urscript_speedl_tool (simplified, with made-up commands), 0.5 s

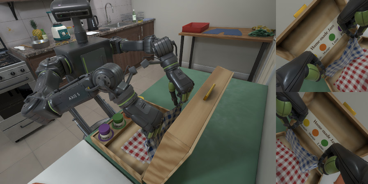R 13 359 291, 0 100 -1, 91 -1 -41, 0, tips 15 37 124, 18 51 124, 6 45 63, -10 43 56, -22 41 51. L 126 358 428, -1 100 0, -58 0 82, 0, tips 15 -41 123, 17 -54 124, 7 -45 62, -10 -43 56, -22 -42 51. Base. Camera 505, -5 56 83, 100 8 0

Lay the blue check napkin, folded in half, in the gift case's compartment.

right: speedl(in_tool([-0.002, -0.078, 0.086, 0.00, 0.00, 0.00]), a=5)
right: rq_move(255)
right: set_thumb([0.000, 0.000, 0.000])
right: set_index([0.000, 0.000, 0.000])
right: set_middle([0.000, 0.000, 0.000])
right: set_ring([0.000, 0.000, 0.000])
right: set_little([0.000, 0.000, 0.000])
left: speedl(in_tool([0.044, 0.064, 0.085, 0.00, 0.00, 0.00]), a=5)
left: rq_move(255)
left: set_thumb([0.000, 0.000, 0.000])
left: set_index([0.000, 0.000, 0.000])
left: set_middle([0.000, 0.000, 0.000])
left: set_ring([0.000, 0.000, 0.000])
left: set_little([0.000, 0.000, 0.000])
set_base([0.000, 0.000, 0.000])
